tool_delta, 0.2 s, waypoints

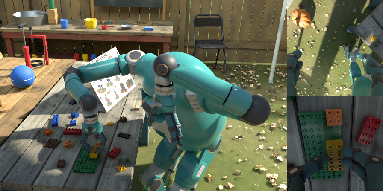R -218 831 1184, 3 100 1, 100 -3 -7, 25, tips 0 -21 144, 12 21 146, -12 21 146. L 65 562 898, 0 100 0, -56 0 83, 126, tips 0 75 145, 12 -74 147, -12 -74 147. Base. Camera 887, 0 43 90, 100 0 0

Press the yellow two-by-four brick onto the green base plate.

R496503508500500500485t500525489i500480493m500480493 L500500499500500500500 B500500500
